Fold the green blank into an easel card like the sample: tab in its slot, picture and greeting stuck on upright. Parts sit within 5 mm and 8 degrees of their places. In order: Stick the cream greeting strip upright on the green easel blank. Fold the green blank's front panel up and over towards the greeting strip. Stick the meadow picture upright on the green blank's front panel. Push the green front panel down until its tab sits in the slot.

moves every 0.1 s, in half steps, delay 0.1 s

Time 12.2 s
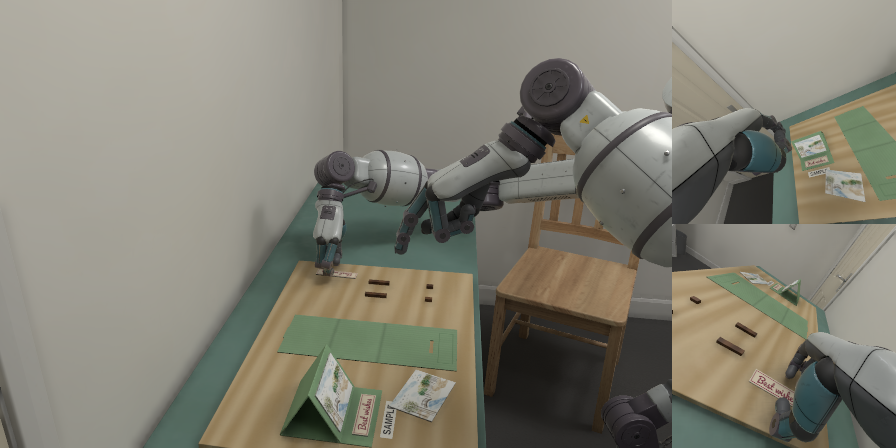C523 R494671581500600496475497403021t524529634i525587635m509555593e598643644 L541593449500600500600500507000t544404617i540364650m507450580e629592368

R500516500e505500504
R498512501
hold
Rt499499500
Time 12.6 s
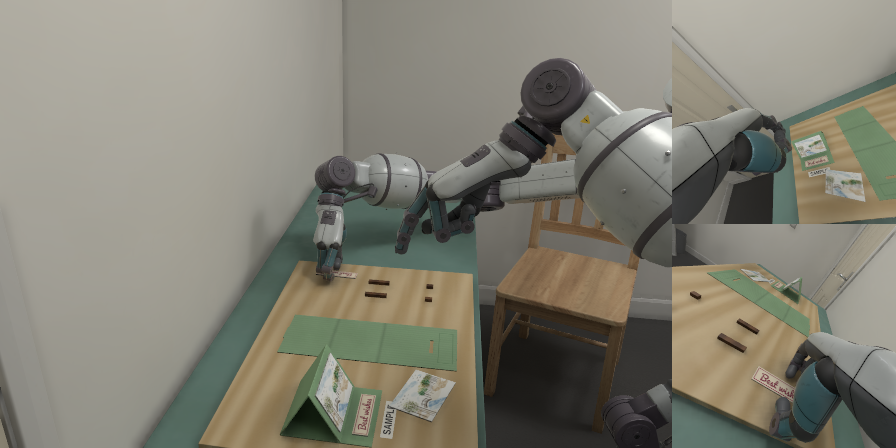C523 R494674581499600497475497403021t525529633i525588635m508555593e599643645 L541593449500600500600500507000t544404617i540364650m507450580e629592368

Rt499500500
Rt499504500i500496500
Ri500495500
Rt500504500
Ri500495500
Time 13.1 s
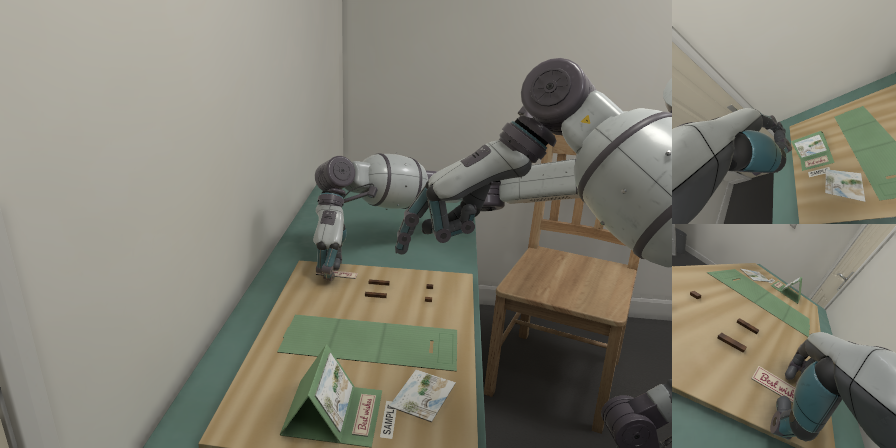C523 R494674581499600497475497403017t524532633i525584635m508555593e599643645 L541593449500600500600500507000t544404617i540364650m507450580e629592368

hold
Rt500502500i501496500
Rt500503500i501496500
Ri500496501
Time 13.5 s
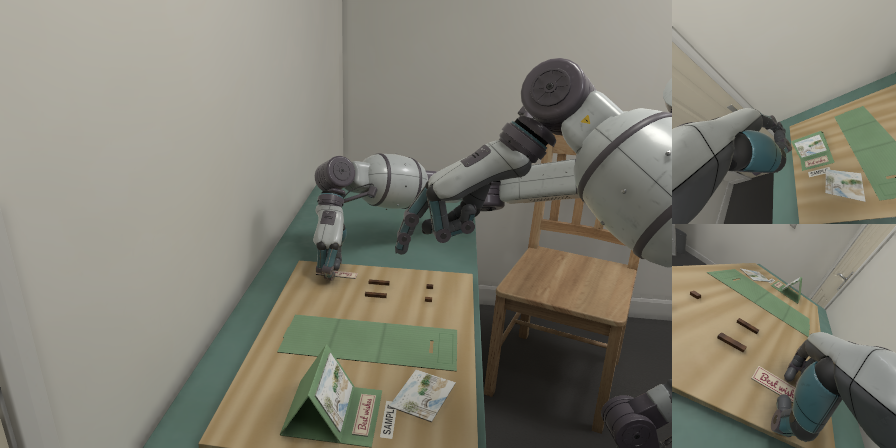C523 R494674581499600497475497403013t524534633i526580635m508555593e599643645 L541593449500600500600500507000t544404617i540364650m507450580e629592368

Rt500504501i500496501
Ri500496500
Rt500499500i500499500
Rt500501499i500498499m500500499
Rt500502498i500497498m500499496
hold
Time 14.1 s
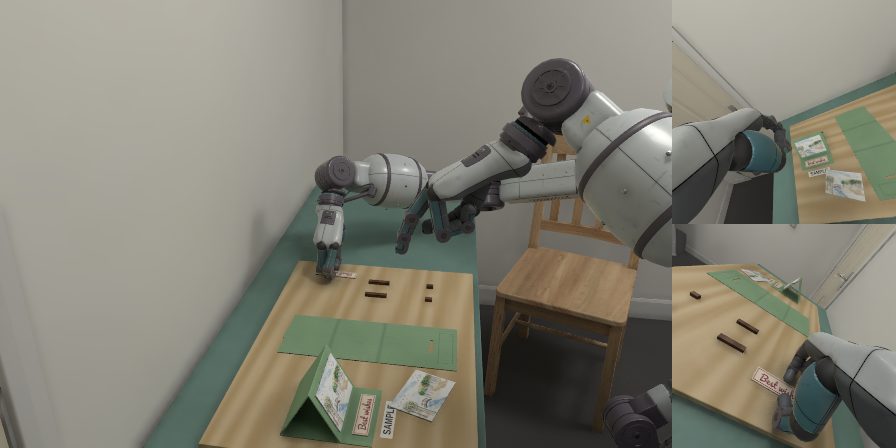C523 R494674580499600496475496403009t524536633i526577635m508555593e599643645 L541593449500600500600500507000t544404617i540364650m507450580e629592368

Rt500503499i500496499m500500496
Rm501500496
Rm501500496
Rm500500496
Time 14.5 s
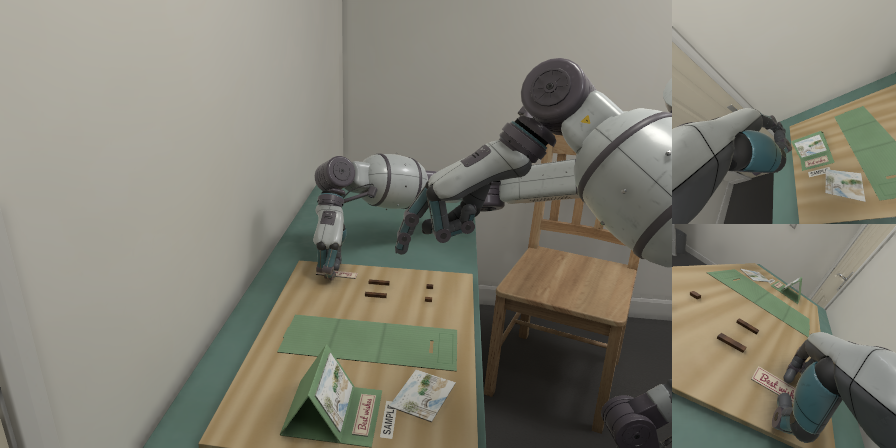C523 R494674580499600496475496403009t524536633i526577635m508554587e599643645 L541593449500600500600500507000t544404617i540364650m507450580e629592368

hold
R501502502m500500497 L498504501500504500500
R501492502 L498518501501520502500
R501478502500504500500m500501498 L497534504500536504500
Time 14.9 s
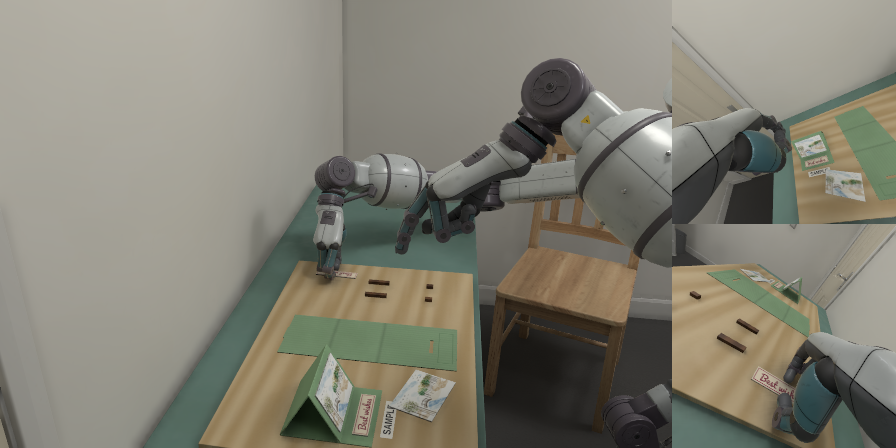C523 R494674580499600496475496403009t524536633i526577635m509554583e599643645 L541594449499600500600500506000t544404617i540364650m507450580e629592368

R500458500500510500500i501496498 L499550503501552506500
R507446492500522500500 L499556503502564508500
R525444469500536500500 L499562503504570507500e545544473
R543454444501546502500 L497564504505570506500
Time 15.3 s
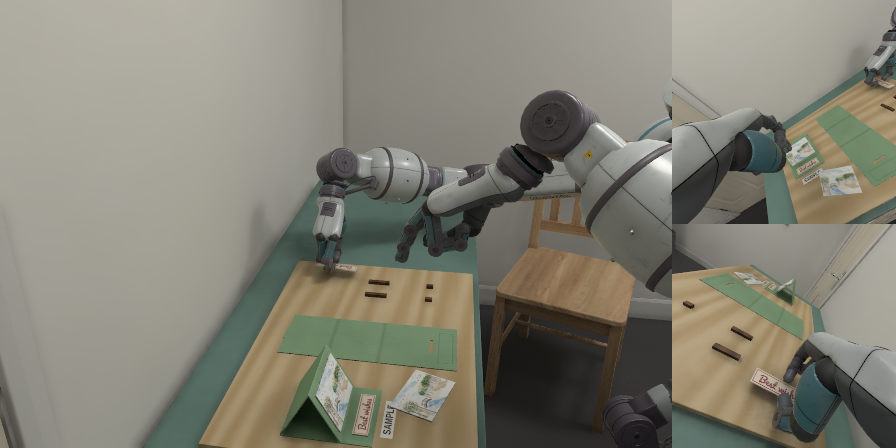C523 R494667580499600496468496405009t524536633i527577635m509555581e599641646 L540602450496600500596504474000t544404617i540364650m507450580e635600364

R557474422501548502500 L496562505508570507500
R564492414498548501500 L495562503508570507500
R567500407497546499500 L494564501507570505500
R568500409497546499500e509508504 L493564504507570505500
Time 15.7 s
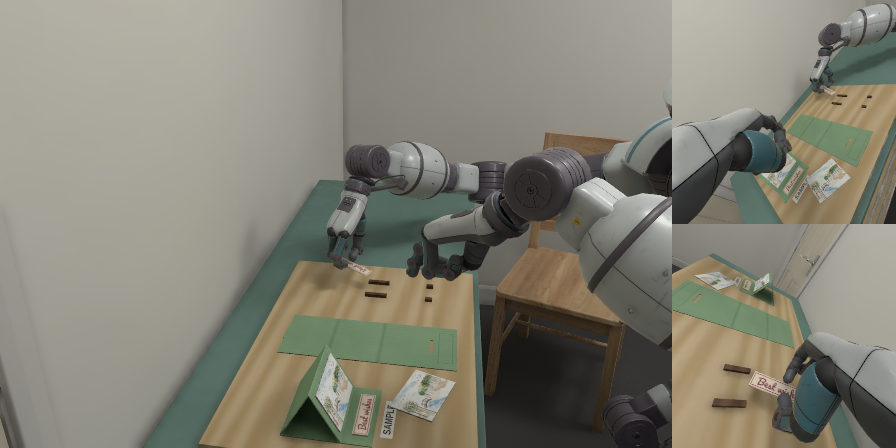C523 R504661567498600498440497420009t524536633i527577635m509555581e605642653 L540614451493600506573509432000t544404617i540364650m507450580e640608361

R568500409498546501500e496508493 L493564504508570503500
R566500410498546501500 L493564504510570502500
R567502407497544499500 L493570504509570500500e452544533
R565500408499544498500 L491578505507568501500e449540537
